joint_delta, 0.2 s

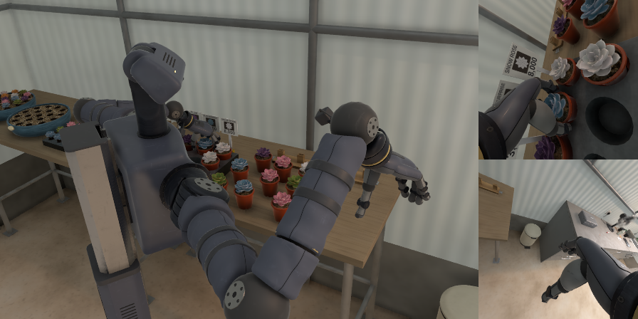R joints 63 100 -19 113 101 -93 20, 364 -450 389, 0 0 -100, 100 0 0, 96, tips 15 -12 123, 21 106 124, 4 106 125, -13 107 122, -28 104 102. L joints 97 114 -112 117 73 -39 -15, 367 536 67, 8 27 -96, -95 31 0, 67, tips 15 -5 124, 24 -86 125, 7 -88 125, -10 -43 56, -22 -41 51. Torso joints 650. Base. Camera -157 -937 875, 36 79 -49, 89 -44 -6

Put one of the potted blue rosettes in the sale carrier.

Rt500500500 L500500500500500499500513t500508500i500490500m500492500r500502504l500500503 B500500500
